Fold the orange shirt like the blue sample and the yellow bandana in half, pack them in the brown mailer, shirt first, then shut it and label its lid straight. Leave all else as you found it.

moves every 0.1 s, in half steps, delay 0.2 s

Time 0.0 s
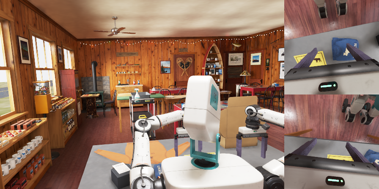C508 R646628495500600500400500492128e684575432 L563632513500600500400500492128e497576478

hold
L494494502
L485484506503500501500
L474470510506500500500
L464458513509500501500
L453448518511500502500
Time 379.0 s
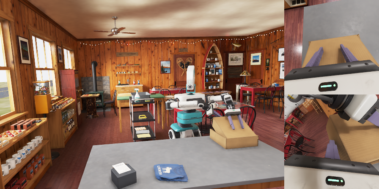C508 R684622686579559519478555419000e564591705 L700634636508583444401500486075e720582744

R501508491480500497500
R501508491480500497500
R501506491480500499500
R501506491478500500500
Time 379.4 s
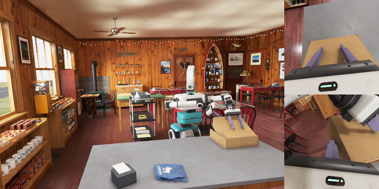C508 R684624685580559509479542411000e561590706 L700634636508583444401500486075e720582744

R501506491478502498500
R500508489480502497500
R502508489480500497500
R502506489478500498500e495484504
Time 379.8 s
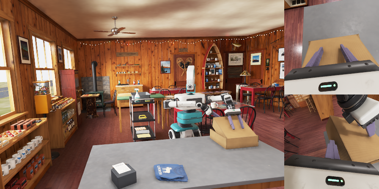C508 R685625684581559499479527406000e559589707 L700634636508583444401500486075e720582744

R500504489478500498500
R499504487480500497500
R501506487482502498500
R502504489484502497500
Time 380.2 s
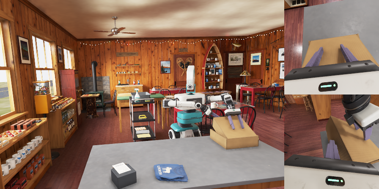C508 R685626682582556491481512403000e557587708 L700634636508582444401500486075e720582744

R501502491487500499500
R501502491491500499500
hold
hold
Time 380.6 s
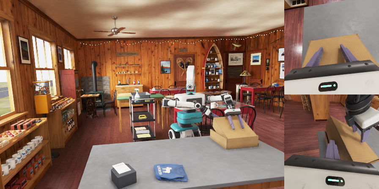C508 R685627681583553485481502402000e556586708 L700634636508582444401500486075e720582744

hold
R502502493
R503504490 L501506502
R502506489500502500500 L501508502
R501510487 L500510504
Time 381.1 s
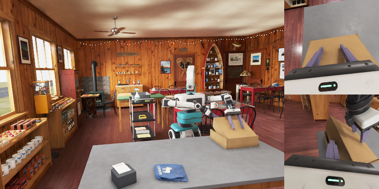C508 R685627680583553484481501402000e556586708 L700634636508582444401500486075e720582744

R502512489498502501500 L500512504
R503512490496502500500 L500514504
R502514493493502498500 L501514504
R502514495491502499500 L501516504
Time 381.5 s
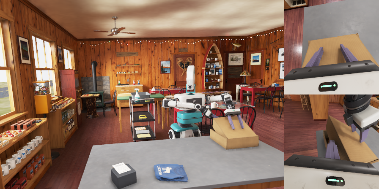C508 R685629679583553483480500402000e556586708 L700634636508582443401500486075e721582745

R502514493492502501500 L500516504
R502512495493502498500 L500514504
R500512496491502499500 L501516504
R500512496491502499500 L501516504
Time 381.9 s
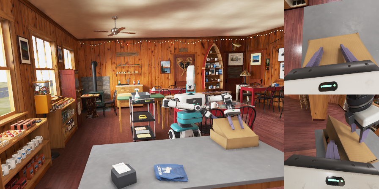C508 R685632679583551480480494402000e556586708 L700635637508582443401500486075e722582745

R502510493 L500514504
R502508493496500500500 L500514504
Re502498499
R502500493
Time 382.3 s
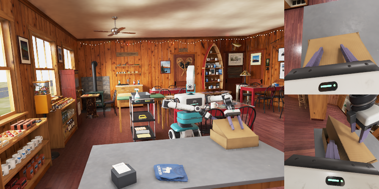C508 R685634680584550477480489403000e556588708 L700636637508582443401500486075e722582745

hold
hold
R502502493 L501512502
R502504493497502499500 L501514502
R502510495 L500516504
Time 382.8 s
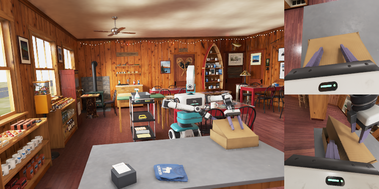C508 R685635680584549477480488403000e556587708 L700636637508582443401500486075e723582745

R502512495496502500500 L500516504
R502512495495502498500 L501518504
R500512496495502498500 L501518504
R500514496496502500500 L500518504
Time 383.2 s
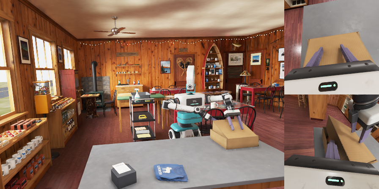C508 R685637680584548475480485403000e556590708 L700636638508582443401500486075e723582745

R500514494496502500500 L500518504
R502514493496502500500 L500518504
R500514494496502500500 L501518504
R500510494 L501518502
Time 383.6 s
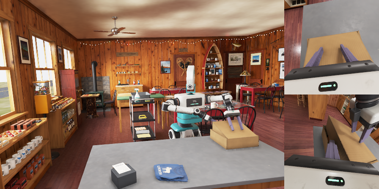C508 R685640681584547474480482404000e555595707 L700638638508582443401500486075e724582746

R500508494497502499500
hold
L501514502
hold
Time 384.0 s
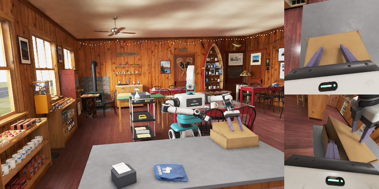C508 R685642681585546473480480404000e555599707 L700638638508582443401500486075e724583746

hold
R499498498
R496496506
R490494514e489502504
R486492520e485500506
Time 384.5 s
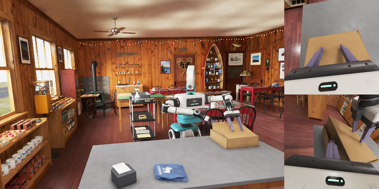C508 R685642682585546473480480404000e554599707 L700638638508582443401500486075e724583746

R483490522e481500507
R479484519e480494510
R476484516e478488510
R476486516
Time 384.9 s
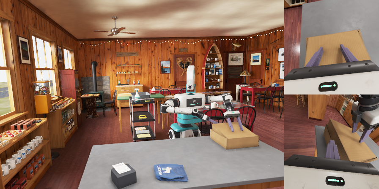C508 R682640686585545472479480404000e551600709 L700640638508582444401500486075e724583746

R476484516
R478484515
R483488511
R486492509
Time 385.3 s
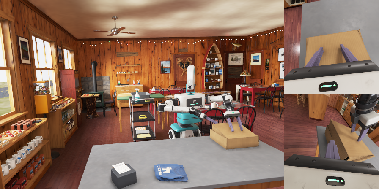C508 R676636690584545472479480404000e545597711 L700640638508583444401500486075e724583745

hold
hold
hold
hold
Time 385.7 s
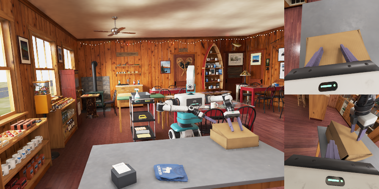C508 R674635691584546472479480404000e542596713 L700640638508583444401500486075e724583745

hold
L501506502
L501510502
L503514501
L501516502
L501516502
L501516502
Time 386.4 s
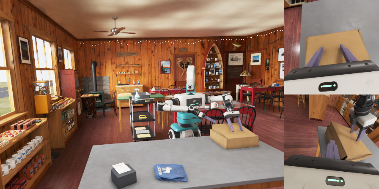C508 R674635691584546472479480404000e542596713 L700640639508583444401500486075e724583746

L502516499
L502516499
L502516499
L502516499
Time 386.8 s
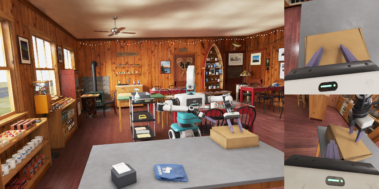C508 R674635691584546472479480404000e542596713 L700643639508583444401500486075e725584746

L503516501
L503514501
L503514501
L501516502
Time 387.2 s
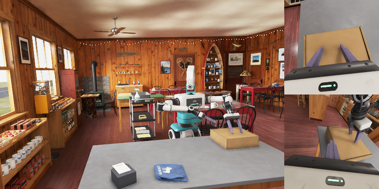C508 R674635691584546472479480404000e542596713 L700645639508582444401500486075e725585746

hold
hold
L501510502
L501504502
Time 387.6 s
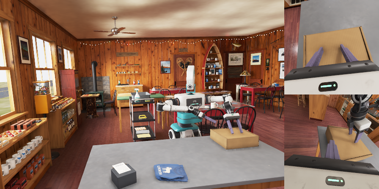C508 R674635691584545472479480404000e542596713 L700645639508582443401500486075e726585746

L501496504
L501490504
L501484502
L500484500
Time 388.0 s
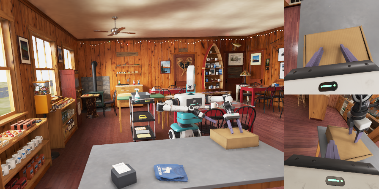C508 R674635691584546472479480404000e542596713 L700645640508583444401500486075e725585746

L500490500
hold
hold
hold
